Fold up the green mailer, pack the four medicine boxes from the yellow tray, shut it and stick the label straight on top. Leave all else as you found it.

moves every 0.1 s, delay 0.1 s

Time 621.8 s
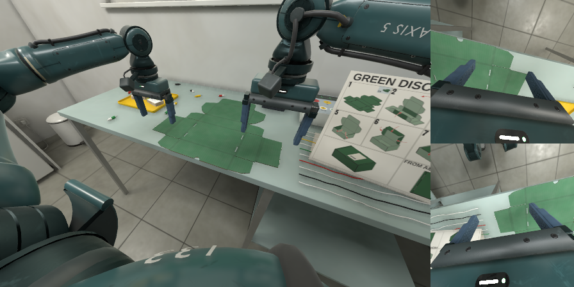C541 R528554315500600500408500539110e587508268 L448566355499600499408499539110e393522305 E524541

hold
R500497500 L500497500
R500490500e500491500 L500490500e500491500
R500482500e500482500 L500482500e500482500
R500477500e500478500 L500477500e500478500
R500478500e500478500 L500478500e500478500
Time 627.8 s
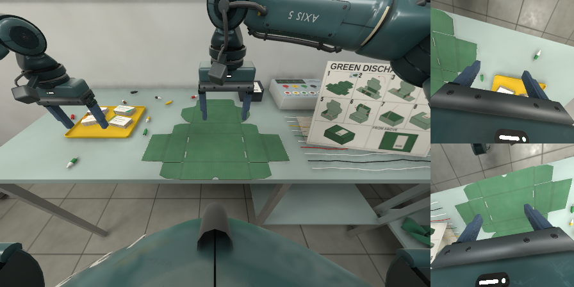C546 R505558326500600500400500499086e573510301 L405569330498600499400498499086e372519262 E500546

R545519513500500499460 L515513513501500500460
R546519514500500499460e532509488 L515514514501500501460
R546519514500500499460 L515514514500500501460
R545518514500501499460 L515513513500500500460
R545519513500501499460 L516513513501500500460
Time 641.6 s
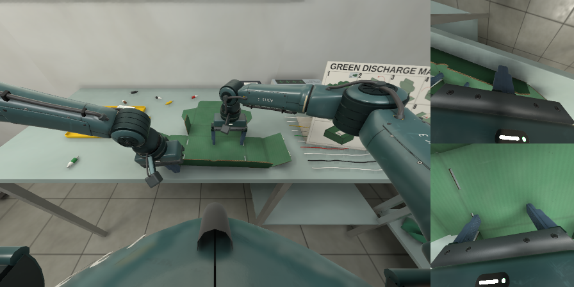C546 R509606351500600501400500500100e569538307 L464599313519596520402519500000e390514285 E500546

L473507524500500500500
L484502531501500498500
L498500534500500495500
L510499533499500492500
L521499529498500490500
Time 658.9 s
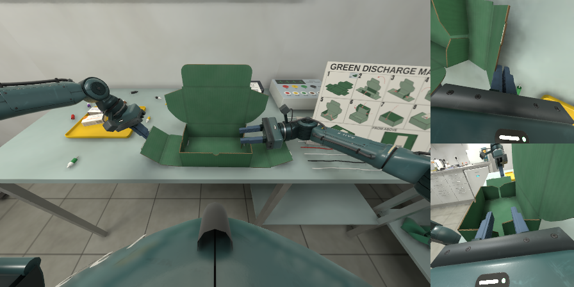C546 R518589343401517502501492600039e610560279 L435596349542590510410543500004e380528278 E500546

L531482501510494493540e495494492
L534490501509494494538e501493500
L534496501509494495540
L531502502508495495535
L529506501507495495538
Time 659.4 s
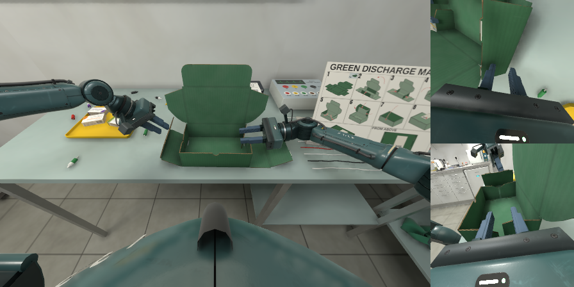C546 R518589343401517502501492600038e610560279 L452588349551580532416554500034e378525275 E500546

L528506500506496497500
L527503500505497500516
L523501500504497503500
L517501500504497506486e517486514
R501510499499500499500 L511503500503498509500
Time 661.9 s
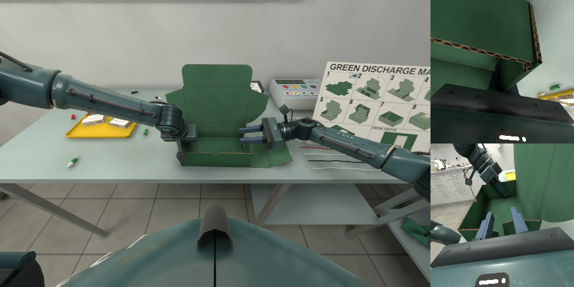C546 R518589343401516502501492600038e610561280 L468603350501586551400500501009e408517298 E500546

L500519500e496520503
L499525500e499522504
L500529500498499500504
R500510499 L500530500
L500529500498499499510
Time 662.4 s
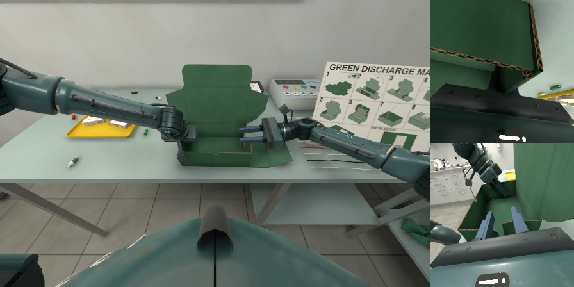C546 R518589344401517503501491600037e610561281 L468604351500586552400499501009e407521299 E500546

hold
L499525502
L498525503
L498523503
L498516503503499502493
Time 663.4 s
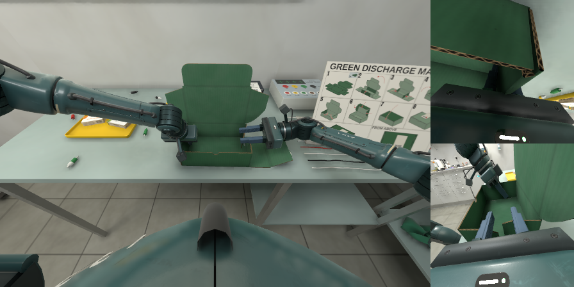C546 R518589343401517502501492600038e610561280 L468604349502587549400501501019e406521298 E500546

hold
hold
L499510504502500501497
R500510499 L499510506502501501500
R496507499 L500510506502501500497
R495502499500499498462
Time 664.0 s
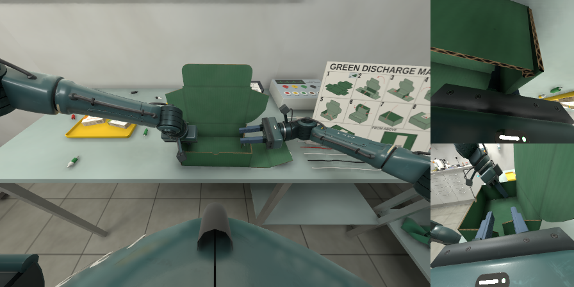C546 R518589343401517502501492600038e610561280 L468605350501587549400500502010e406521299 E500546

R505489498503496496500
R519477499508493493500
R532481499513488488500
R540494497516483485500
R543501497517482484500
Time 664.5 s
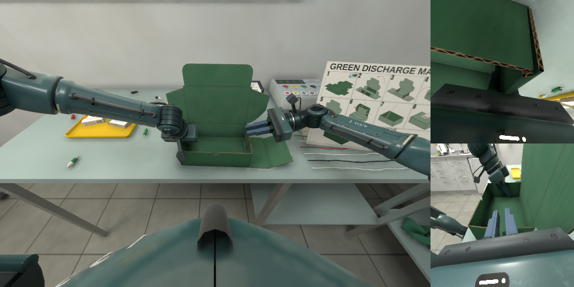C546 R527581342405531492484478596004e613551280 L468604350501587549400500502009e406521298 E500546

R542502498518482483500
R540503500518481483500e500481504
R536504502518481483500e499482504
R531504503518481483500e498485505
R527505505517482483500e498488503
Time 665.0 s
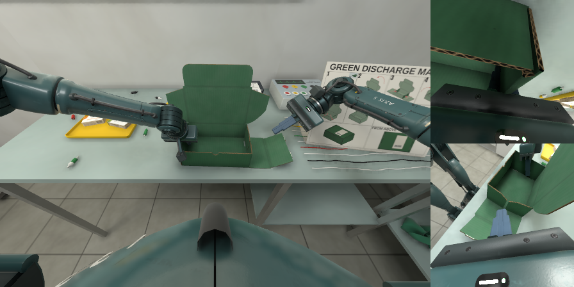C546 R547582341423561479447460575000e613544281 L468605350501587549400500502009e406521298 E500546

R524506506517482484500e498488504
R523506507518482484500
R524505507518482483500
R524505508518482483500
R523507508518482483500
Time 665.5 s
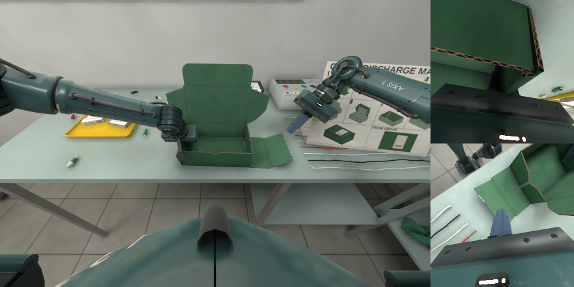C546 R561584343454587484415462536000e613537282 L468604350501587549400500502009e406521298 E500546

R521511509517483484500
R510527507512487489500
R500541505507493494500
R497530503503497497500
R498511502
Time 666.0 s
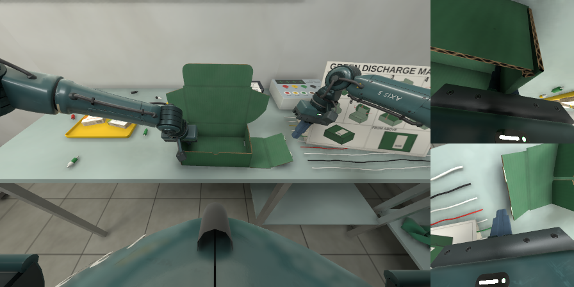C546 R569595347478598500402478503000e615538280 L468604350501587549400500502009e406521298 E500546

hold
hold
R495518501499501500500
R488529500500502501500
R482508501504502509500
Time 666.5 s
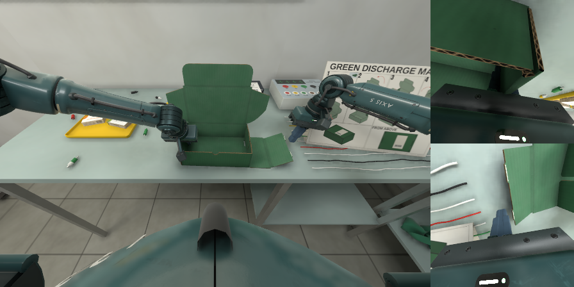C546 R567602347479598501402479503000e614541281 L468604350501587549400500503009e406521298 E500546

R478479502508502518512
R474471503510503517500e512497484
R470477504510504513527e508496489
R468480504510505511500
R470482503510505509527
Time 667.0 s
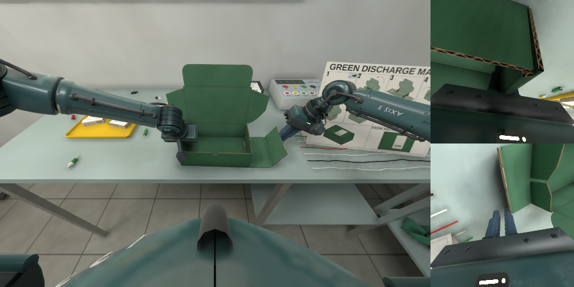C546 R555594347457589516410457503015e619541275 L468605350501587549400500502009e406521299 E500546

R472486504510505507500
R473492504510506505527
R473500504509506504500
R472505503508505504521
R472506503506504503500
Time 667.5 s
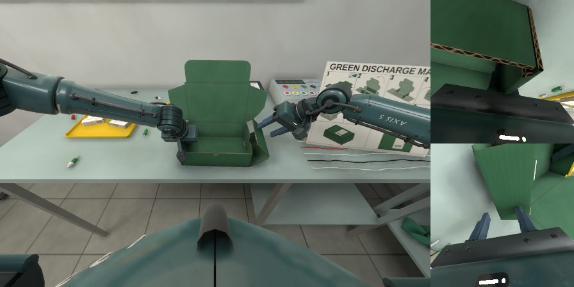C546 R539587348450578537416445503060e619542274 L468605350501587549400500502009e406521299 E500546

R473504503505503500500
R477503503504503497496
R483502502503502494482e489495515
R489502502502502491500e487494516
R493504502501502488480
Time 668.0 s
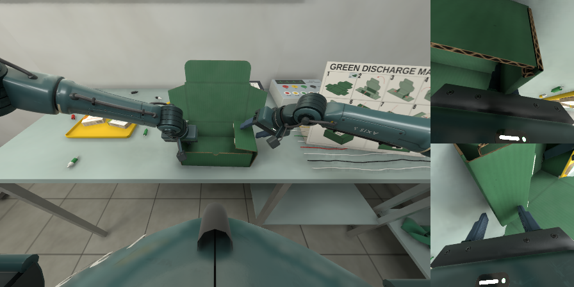C546 R526588348454574548416446502061e614543280 L468605350501587549400500502009e406521299 E500546

R494508502501501486500
R495511502501500483500
R497516501500500482500
R498520501499500482497
R500522502498500482500
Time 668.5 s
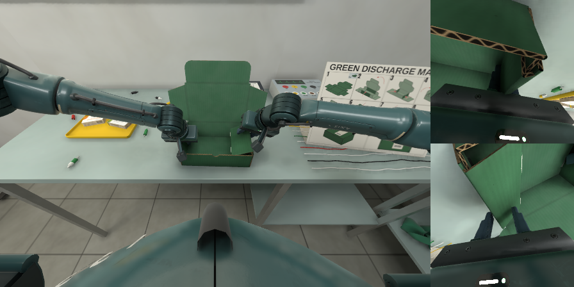C546 R523592349477582552404471502041e605541290 L468605350501587549400500502009e406521299 E500546

R501522502498500484500
R502518502499500487500
R503513501499501490482
R506510501499501494500
R506510501499500498490
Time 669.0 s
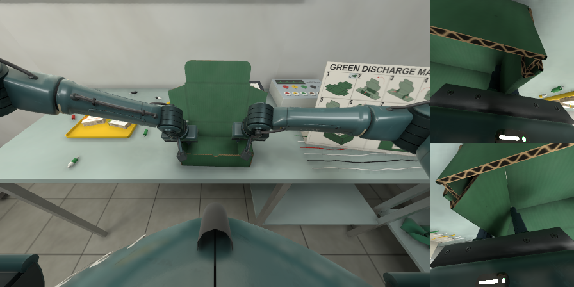C546 R524601349500586551400499503032e594541298 L469605350501587549400500502009e407521299 E500546

R505511501499500500490
R505511501499501499490
R504509501499500499490
R501507501499500499493
R500506501
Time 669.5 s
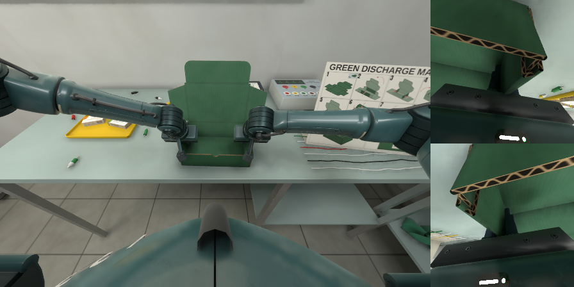C546 R526603349501586551400500503011e596542297 L468605350501587549400500502009e406521299 E500546

R499507501499501500497
R499512501
R499518501
R499524501
R499529501
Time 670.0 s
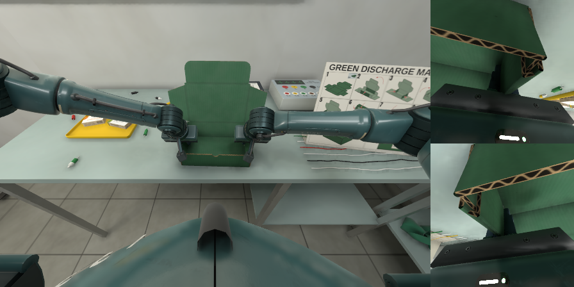C546 R526603349501586552400499503009e596542297 L468605351501587549400500502009e406522299 E500546

R499530500
R499529500498500499510
R499528501
hold
hold
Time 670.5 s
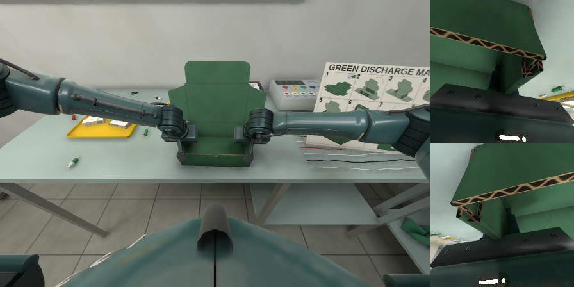C546 R526605349500587549400499502020e595543298 L468605351501587549400500502009e406522299 E500546

R500524503
R501516503503501498493
R501509503
R500507503
hold
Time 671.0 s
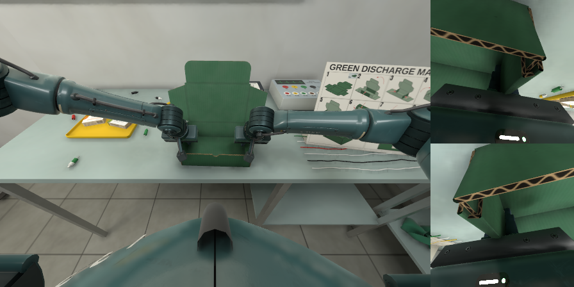C546 R526605348500588548400499502013e596542297 L468605350501587549400500502009e406521299 E500546

hold
hold
R500509502
hold
hold
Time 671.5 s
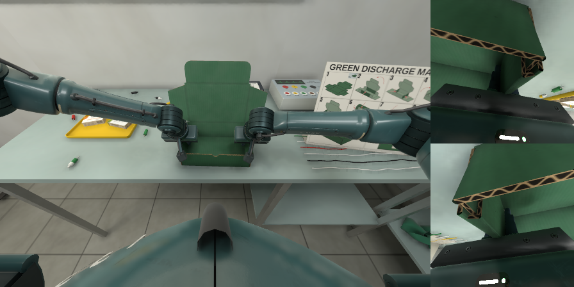C546 R526604349501587549400500502013e596542297 L468605350501587549400500502009e406521299 E500546

R501506503 L501506505502500499503
R503501504501501499518 L503502506501501499521
R503497504 L502497506
R502492503501501500517 L501492503502500500515
R500480500 L500480500501499500500e498487496
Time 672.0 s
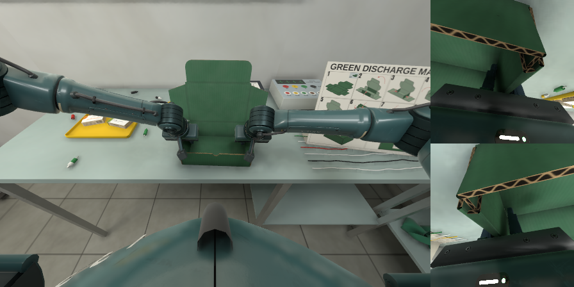C546 R527604348502587549400501503028e596542296 L469604351502587549400500503029e407521298 E500546

R499469496499500500500 L499468495498500500500e496478492
R500462488494500500500 L498460487494500500497
R502460480491500501505 L496459479491500500504
R509465472490500501500e513477490 L488465470489500501500
R518474466489499500500e519484485 L480474464489500501500
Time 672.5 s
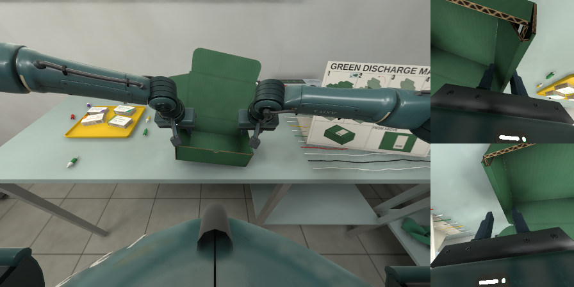C546 R527586344501590543400500503041e598533295 L468586345502591542400500503033e403511293 E500546

R525483463489499500500e524492480 L473483461490499500500
R529490462491499500500e528497475 L469491460491499500500
R530494461491499500500e530497471 L467494459492499500500
R531495460491499500500 L467494459492499501500
R531495460491499500500 L467495459492499501500
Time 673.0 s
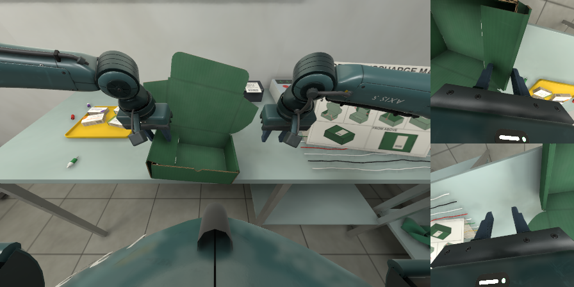C546 R541577324501597526400500501041e611528283 L454577324501597526400501501040e387507278 E500546

R531495461491500500500 L468495459491499500500
R531494461492500500500 L467495459491499500500e473513461
R529495463492499500500 L469495462492499501500
R518498477 L482497476
R507500493498500500500 L494500492
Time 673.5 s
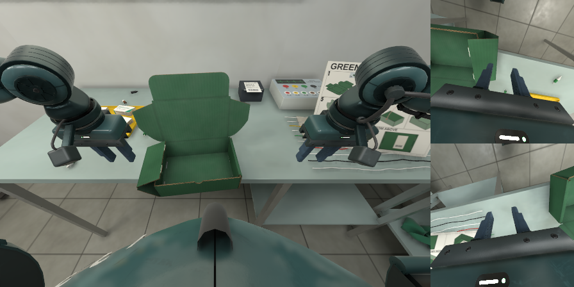C546 R558573303500599511400500500041e625529263 L437573302500599511400500500040e371514258 E500546

hold
L500501500499500500500
hold
hold
hold
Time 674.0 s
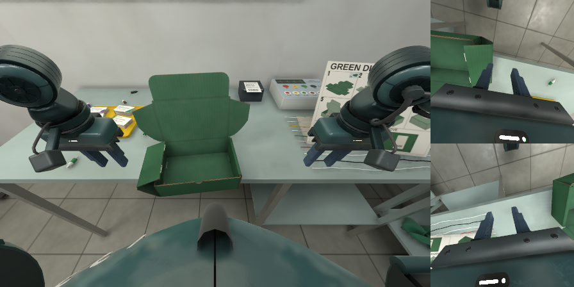C546 R560573301500600510400500499041e626529261 L435573300500600509400500500040e370515256 E500546

L499500500
R500500499
L499500500
R500500500
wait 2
R478501512504498500496
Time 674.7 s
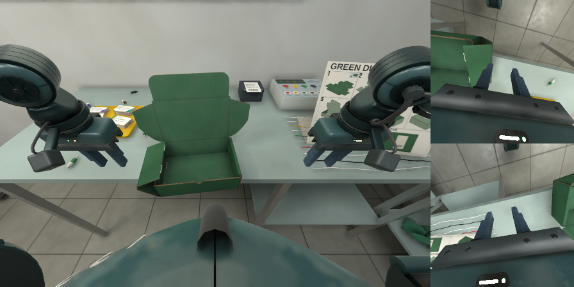C546 R560573301500600510400500500041e626529261 L435573300500600509400500500040e370515256 E500546

R457503523508497500500
R449504527509497500500e469491549
R449504526510497501500e467491544
R450503525510496501500
R450503526510496501500
